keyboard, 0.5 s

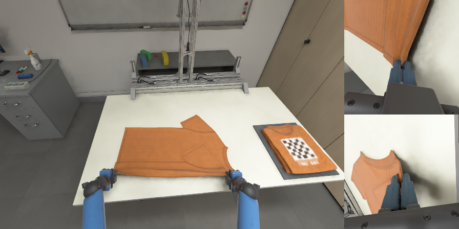R 312 862 390, 0 74 67, 0 67 -74, 8. L -325 861 397, 1 75 67, 0 67 -75, 5. Base. Head 0 45. Camera 892, 0 71 71, 100 0 0

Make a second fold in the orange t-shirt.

R> r1 s2 z17 L> r1 s2 z19
